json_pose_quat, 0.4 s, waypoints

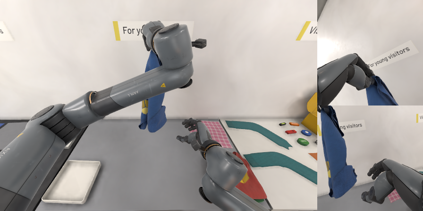R 509 -102 1077, 56 59 -59, 82 -50 29, 50, tips 17 13 123, 27 80 125, 6 80 125, -16 80 121. L 648 9 1375, 77 11 -63, -56 -34 -75, 0, tips 14 -39 123, 24 -51 125, 6 -53 125, -13 -48 121. Base. Head 0 35. Camera 138 0 1466, 82 0 -57, 0 -100 0
{"right": {"position": [0.509, -0.102, 1.077], "rotation": [0.101, -0.743, -0.491, -0.443], "gripper": 0.050, "thumb": [0.017, 0.013, 0.123], "index": [0.027, 0.080, 0.125], "middle": [0.006, 0.080, 0.125], "ring": [-0.016, 0.080, 0.121]}, "left": {"position": [0.648, 0.009, 1.375], "rotation": [0.285, -0.753, 0.497, -0.324], "gripper": 0.000, "thumb": [0.014, -0.039, 0.123], "index": [0.024, -0.051, 0.125], "middle": [0.006, -0.053, 0.125], "ring": [-0.013, -0.048, 0.121]}, "base": [0.000, 0.000, 0.000], "head": [0.001, 0.612]}

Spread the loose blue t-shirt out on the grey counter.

{"right": {"position": [0.509, -0.086, 1.074], "rotation": [0.112, -0.760, -0.392, -0.507], "gripper": 0.049, "thumb": [0.017, 0.014, 0.123], "index": [0.027, 0.079, 0.125]}, "left": {"position": [0.657, 0.008, 1.378], "rotation": [0.300, -0.777, 0.460, -0.310], "thumb": [0.022, -0.074, 0.105], "index": [0.022, -0.028, 0.114], "middle": [0.006, -0.043, 0.119]}, "base": [0.000, 0.000, 0.001], "head": [0.001, 0.614]}
